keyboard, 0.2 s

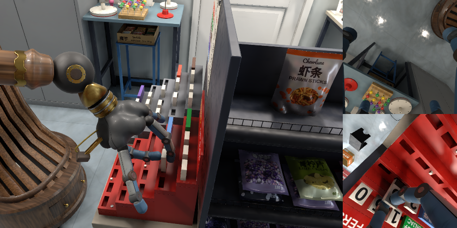R -18 499 447, 59 81 -6, 11 0 99, 195, tips 0 -142 158, -10 0 162, 0 140 160, -31 0 184. L -193 261 1461, 0 100 0, -29 0 -96, 195, tips 0 110 179, 110 0 179, 0 -110 179, -110 0 179. Camera 665, 2 62 78, 100 -4 0

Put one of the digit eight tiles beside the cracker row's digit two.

R> f5
